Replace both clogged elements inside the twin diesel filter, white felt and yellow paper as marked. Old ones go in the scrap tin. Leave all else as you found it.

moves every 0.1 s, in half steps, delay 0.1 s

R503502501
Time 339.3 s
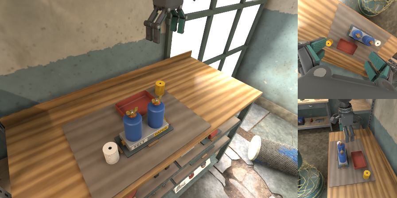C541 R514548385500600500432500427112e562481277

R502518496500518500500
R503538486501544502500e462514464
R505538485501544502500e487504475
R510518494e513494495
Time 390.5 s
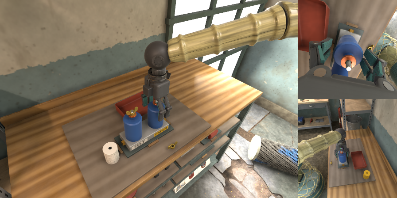C541 R507614368500600500561500420090e629527359

R502504503
hold
hold
hold
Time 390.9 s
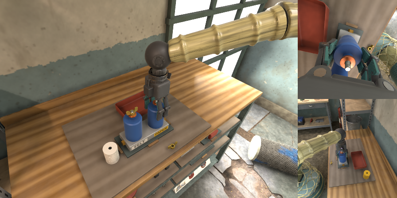C541 R508614368500600500561500420067e629527359

hold
R504502502500500500493
R502502503500500500504
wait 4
R503492501
R503476501
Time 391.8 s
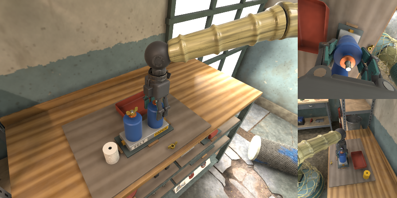C541 R508614368500600500561500420067e629527359

R501454502
R502436503
R502420503e461472477
R501410502e460472475
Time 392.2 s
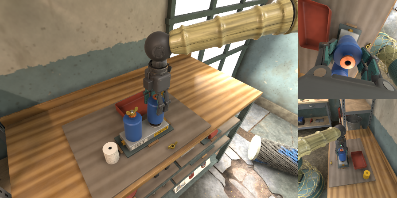C541 R508605368500600500561500420067e631523356

R502408503e458468472
R502408503e455466471
R501418502
R499432503
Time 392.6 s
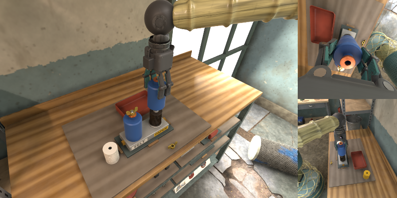C541 R508585368500600500561500420067e633518352

R490454503
R479476503
R457500507
R436516510e385508498
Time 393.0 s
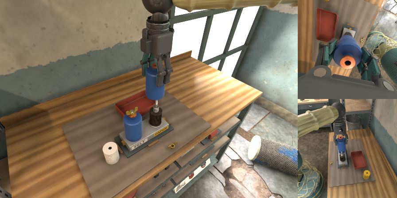C541 R505573368500600500561500420067e630514349

R411536511e364520502
R395552511e347528498
R390570510e341540494
R394584509e343550493
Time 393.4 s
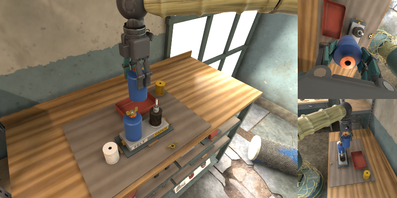C541 R487580370501600499560499420067e611518351

R412598508e357556494
R430608507e376560495
R454612504e398560497
R472604503e416554499
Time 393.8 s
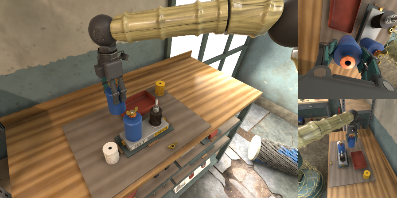C541 R466600371501600499561499420067e590529353

R489590502e432544499
R501574502e445536498
R505550501
R505528501
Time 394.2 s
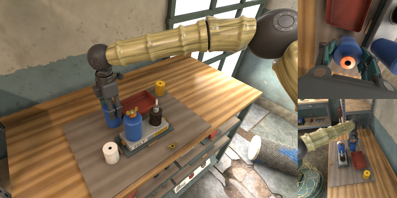C541 R462620371501600500561499420067e584538356

R504514502
R504508502500500500520
R504506502
hold
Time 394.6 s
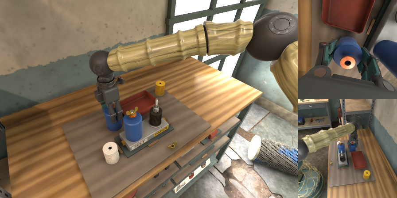C541 R462624371500600500561500420069e584539357

hold
hold
hold
R501474502
R501440502
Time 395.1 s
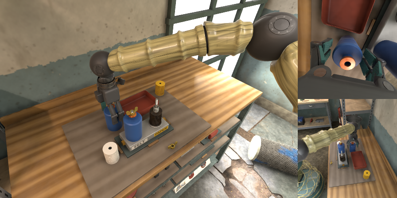C541 R462624372500600500561500420087e584539357

R503408501e464476468
R505394501e465474465
R518400503e475470466
R538418501500500500460e490470471
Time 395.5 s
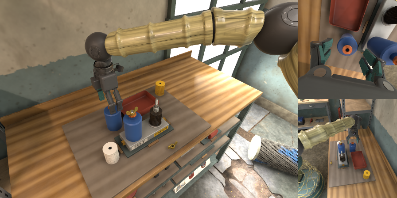C541 R462606371500600500561500420087e586532354

R568438497500500500460e518466483
R597458496500500500460e543466491
R618478495500500500474e562468495
R629496493e571476498
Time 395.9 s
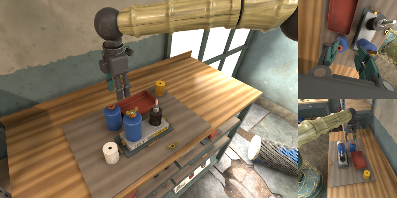C541 R476591370500600501561501420048e601524353

R621508493e566482498
R608514494e550488498
R580518497
R553518499
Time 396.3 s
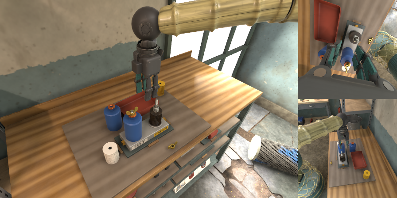C541 R501591368499600501561501420044e626520354

R523516500
R505512501
hold
hold
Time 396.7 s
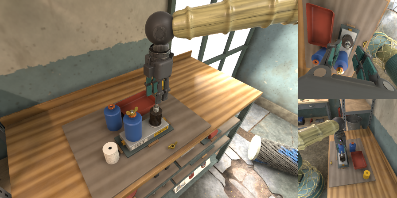C541 R508594367500600501561501421044e632520354

hold
hold
hold
hold
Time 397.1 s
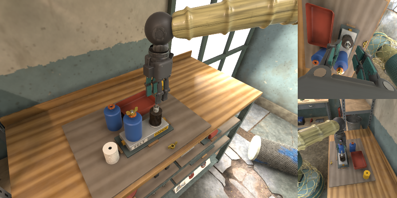C541 R508594368500600500561500420044e632520354

hold
hold
R502504503
R501504502
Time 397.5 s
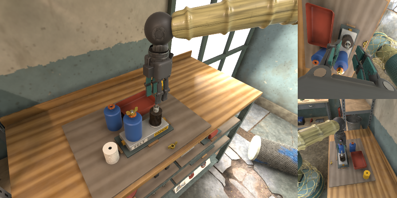C541 R507594368500600500561500420044e632520354

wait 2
R502502503
hold
R504518502
R503546501498502501500
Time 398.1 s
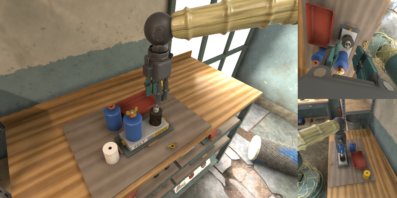C541 R507594368500600501561500420044e632520354

R503568501e443516510
R503576501e443520513
R503562501e442514509
R504534502e447504501
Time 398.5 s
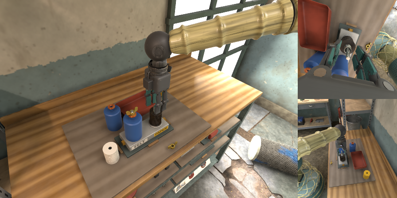C541 R507608368500600500560500420044e630524357

R503512501500500500500e449498496
hold
hold
R502502503500500500472
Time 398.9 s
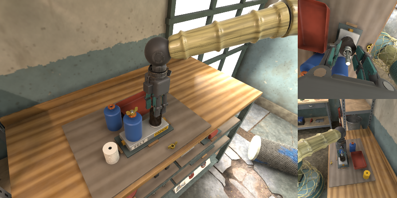C541 R507611368500600500560500420044e630525358

R504504502
hold
hold
hold
R501502502500500500495
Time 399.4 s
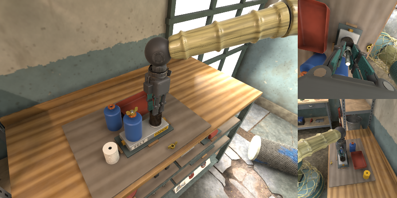C541 R507611368500600500560500420021e630525358

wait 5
R504502502
hold
hold
hold
R503482501
R501462502
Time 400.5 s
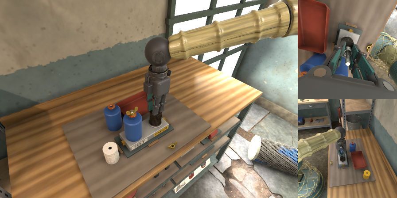C541 R508611368500600500560500420021e630525358

R501440502e458476481
R501432502e460474480
R502432503e457474479
R503444505
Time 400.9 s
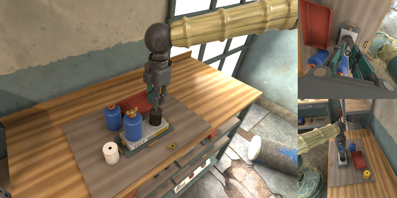C541 R507599367500600500560500420021e631521355

R505464516
R506486529
R510508552
R512522574
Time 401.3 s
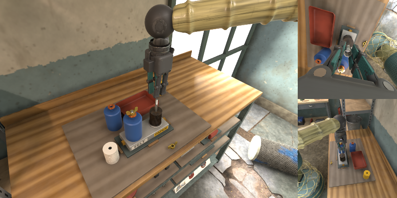C541 R508590370500600500560500420021e632519353

R514536599e450532525
R517546618e448542531
R521554629e444546531
R520554632e441548530
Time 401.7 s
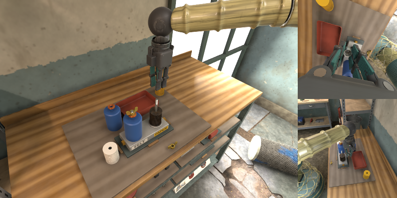C541 R510596390500600499560499420021e631527360

R519552630e437548528
R518550624503502501500e433546524
R515544607e434542518
R512536583e438534513
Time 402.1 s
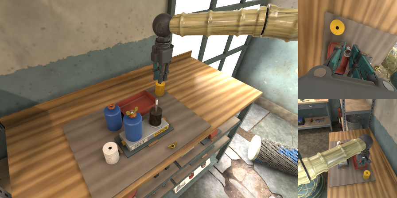C541 R514607418500600499559499420021e627539367

R509530558
R505524536
R503520517
R503516505
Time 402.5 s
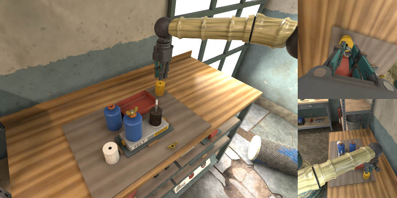C541 R516613432500600499559499419021e623546370

R503512501
hold
R501504502
hold
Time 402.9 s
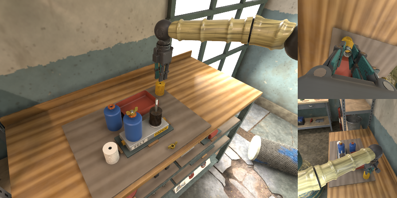C541 R516615432500600500559500419021e623547371

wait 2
R500510500
R497518499
R498522501
R501522502
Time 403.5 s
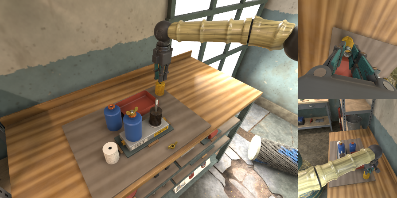C541 R516617432500600500559500419021e623548371

R503524501
R503522501
R503516501
R503510501500500500520
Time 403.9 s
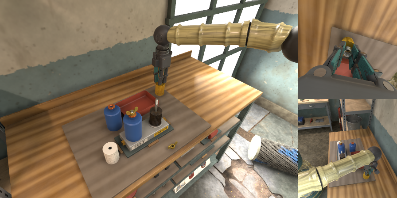C541 R516621432500600500559500419021e622549371

R503506501
hold
R501506502
hold
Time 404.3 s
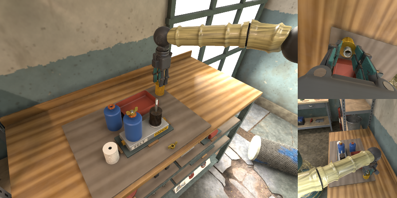C541 R516622432500600500559500419041e622549372

hold
R503488501e465494495
R504472502e464488491
R502462503e461482488
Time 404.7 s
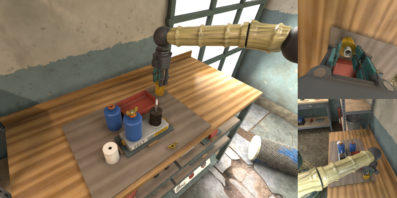C541 R515621432500600500559500419041e623549372

R500458500e460480487
R498458489
R498460473500500500531
R496460454
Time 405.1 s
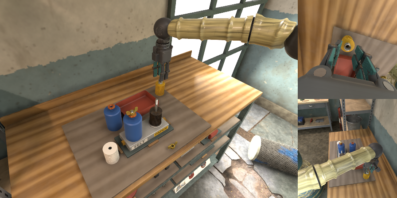C541 R515612431500600500559500419041e623546370

R494460431
R490456406e483448471
R488454386e483446468
R485454374e478442462
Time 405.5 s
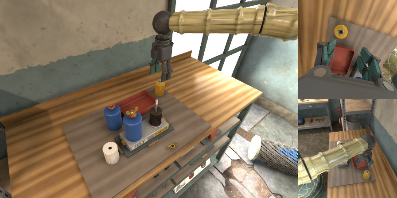C541 R513603416500600501559500419072e627537365

R485454369e471440459
R487458373e467444459
R489464379e460448461
R490478397e455458467
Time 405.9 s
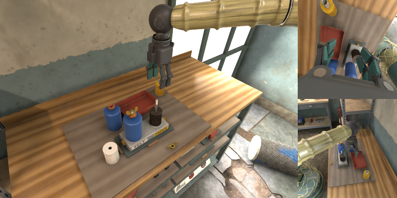C541 R510593388500600501559501419072e632525358

R491494419e451470476
R495522445
R497548467
R499582487
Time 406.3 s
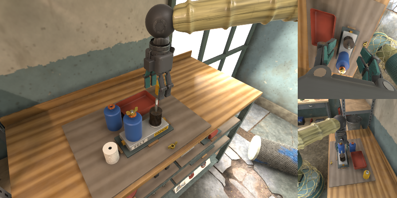C541 R508591369500600501559501419072e632519353

R501604497e440528520
R501604502e439532522
R501590502e440526517
R503554501
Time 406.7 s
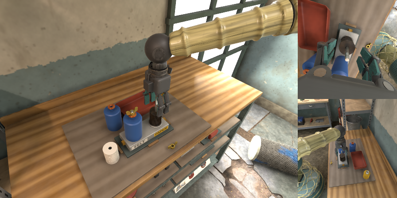C541 R508610367500600500559500419072e629525358

R504524502500500500474
R504506502
hold
hold
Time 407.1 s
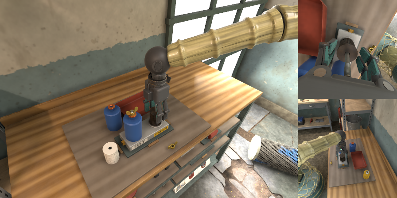C541 R508618367500600500559500419058e628527359

hold
hold
R503502501498500501495
hold
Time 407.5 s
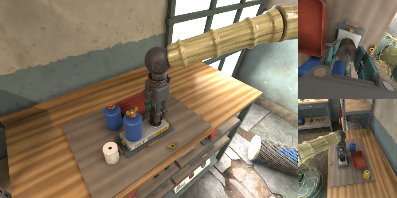C541 R508618367500600500559500419050e628527359

hold
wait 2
R503490501
R501474502
R501440502
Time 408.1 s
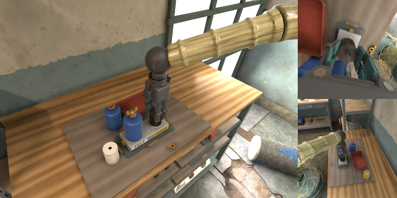C541 R508617367500600500559500420050e629527359

R502410503e465464472
R504392502e465462469
R502388503e462460467
R502390503e457462467
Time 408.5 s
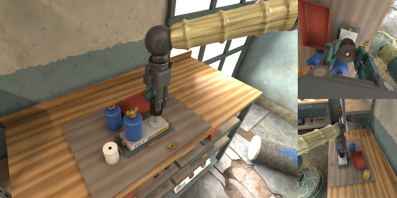C541 R508599367500600500559500419050e631521355

R500400504e452466470
R496432516e444476480
R492466533e434490490
R484508559e422512507
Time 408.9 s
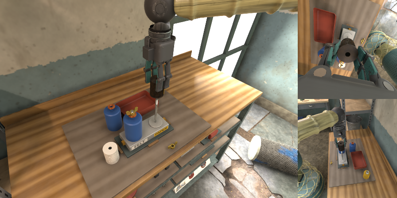C541 R507578368500600500559500419050e632516350

R475540583e412528520
R465562605e401542529
R463572615e395552530
R468580607503500501500e398558528
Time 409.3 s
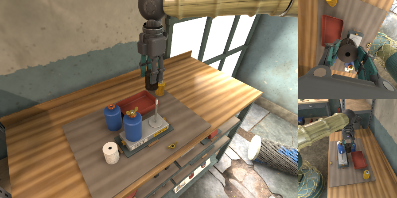C541 R502583384500600499559499419050e624522356

R472584591e404556522
R482578564e419546516
R490566541e433534509
R496538521
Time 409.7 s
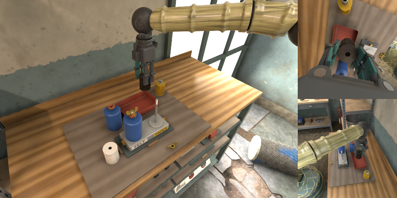C541 R495600404501600499559499419050e613535363

R500516507
hold
R503504501
hold
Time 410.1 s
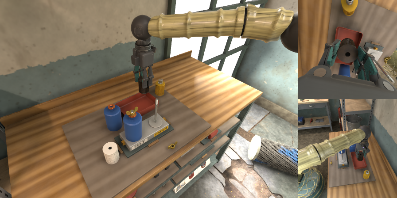C541 R494605406500600500559500419050e611537364

hold
hold
hold
R503514501
R503528501
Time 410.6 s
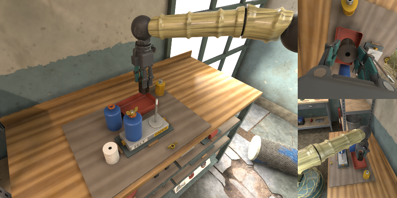C541 R494605406500600500559500419050e611537364

R504554502
R504574502e456528508
R503584501e457534509
R503578501e455530506
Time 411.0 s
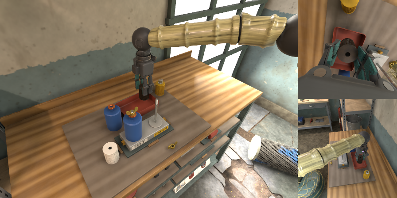C541 R494618406500600500559500419050e611541366

R503554501e454520502
R502530499
R503514501
R503510501500502500519
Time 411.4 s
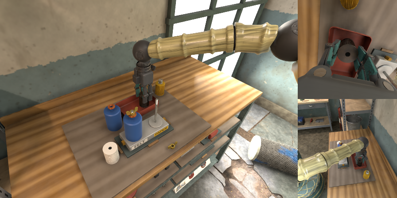C541 R494628406500600500559500419050e610546369

hold
R501508502500500500500
hold
R503500501
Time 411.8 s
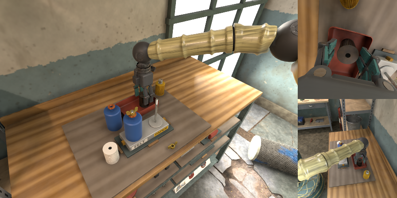C541 R494629406500600500559500419069e610546369

hold
hold
hold
R501484502
R501464502
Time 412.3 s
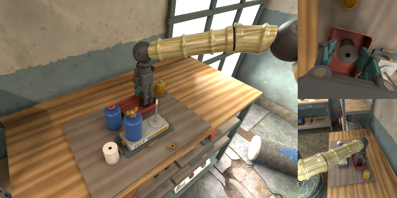C541 R494628406500600500559500419069e610546369

R503454501
R505458504
R514468515e469494491
R526476531500500500503
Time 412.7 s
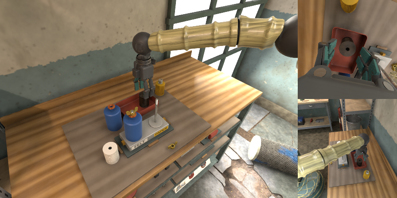C541 R495619407500600500559500419069e611542367

R548486558
R564490576
R573494584e500516507
R570496582e498518508
